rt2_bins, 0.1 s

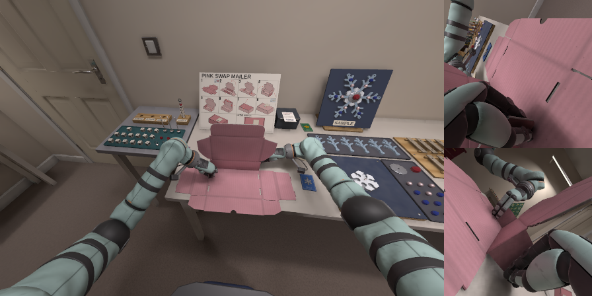R 621 -107 16, 13 54 -83, -11 84 53, 0, tips 11 41 103, 18 40 105, 3 40 104. L 530 106 15, 25 -1 -97, 1 100 0, 0, tips 12 -32 105, 18 -43 104, 3 -43 105. Base. Camera 179 8 534, 70 8 -71, 10 -99 -2

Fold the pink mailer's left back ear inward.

0 128 129 128 128 128 128 255 127 122 131 129 132 130 128 130 129 128 128 128 128 128 128 255 128 128 128 128 128 128 128 128 128 128 128 128
